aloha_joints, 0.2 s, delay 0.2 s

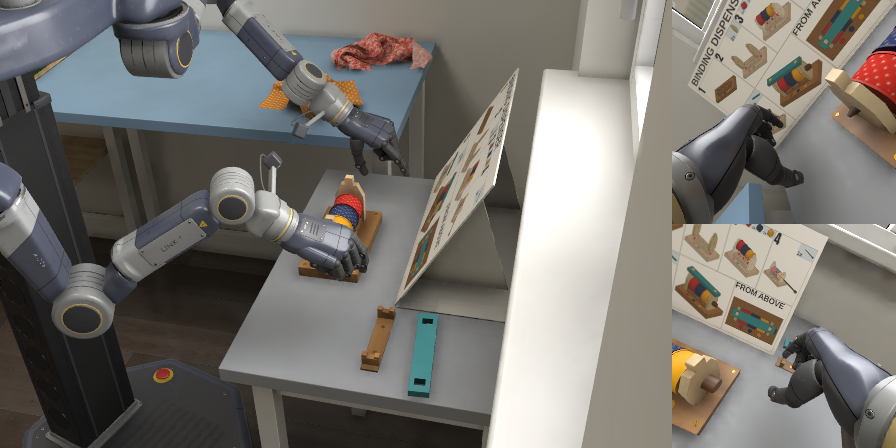R joints -40 27 2 93 -2 -72 26, 480 138 94, 3 34 -94, 95 29 13, 35, tips 15 13 124, 15 81 126, 6 44 74, -10 40 66, -21 39 60. L joints 107 94 -126 112 7 -18 69, 378 477 66, 21 22 -95, -97 -4 -22, 55, tips 15 1 124, 15 -95 126, 6 -43 74, -10 -41 66, -21 -39 60. Torso joints 480. Base. Camera 1034 -723 895, -45 69 -57, 86 51 -5
[1.863, 1.635, -2.208, 1.950, 0.127, -0.314, 1.209, 0.57, 0.015, 0.001, 0.124, 0.015, -0.095, 0.126, 0.006, -0.043, 0.074, -0.010, -0.041, 0.066, -0.021, -0.039, 0.060, -0.694, 0.472, 0.032, 1.615, -0.027, -1.248, 0.449, 0.36, 0.015, 0.013, 0.124, 0.015, 0.081, 0.126, 0.006, 0.044, 0.074, -0.010, 0.040, 0.066, -0.021, 0.039, 0.060, 0.480, 0.000, 0.000, 0.000]

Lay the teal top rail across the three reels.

[1.865, 1.635, -2.208, 1.951, 0.127, -0.313, 1.209, 0.57, 0.015, 0.001, 0.124, 0.015, -0.095, 0.126, 0.006, -0.043, 0.074, -0.010, -0.041, 0.065, -0.021, -0.039, 0.059, -0.508, 0.711, 0.104, 1.212, 0.204, -1.179, 0.184, 0.36, 0.015, 0.013, 0.124, 0.015, 0.081, 0.126, 0.006, 0.044, 0.074, -0.010, 0.040, 0.066, -0.021, 0.039, 0.059, 0.480, 0.000, 0.000, 0.000]
